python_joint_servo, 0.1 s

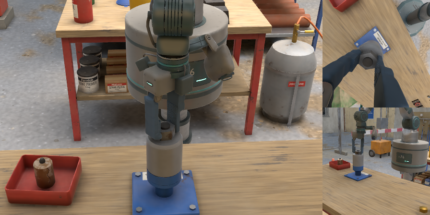R joints 20 38 99 0 43 -45, 566 -192 190, 0 0 -100, -42 91 0, 39. Torso joints 267. Camera 1311 -431 721, -82 24 -53, 28 96 0
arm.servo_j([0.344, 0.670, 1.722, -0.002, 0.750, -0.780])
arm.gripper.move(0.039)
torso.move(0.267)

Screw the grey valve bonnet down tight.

arm.servo_j([0.337, 0.688, 1.687, 0.007, 0.768, -0.266])
arm.gripper.move(0.030)
